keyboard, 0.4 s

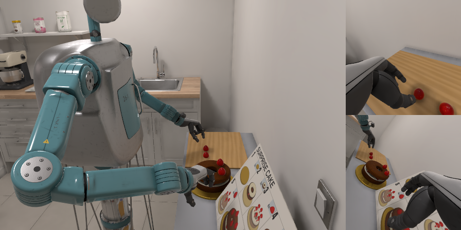R 64 529 683, 22 94 26, 61 -34 71, 68, tips 15 5 124, 21 89 125, 4 89 125. L 121 645 1292, 43 82 -38, -65 0 -76, 22, tips 15 -21 125, 15 -73 126, 7 -44 74. Base. Camera 716, -1 37 93, 100 4 0

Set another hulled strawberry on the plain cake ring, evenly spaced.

L> d9 f16 s7 z3 thumb 0 2 0 index 0 -3 0
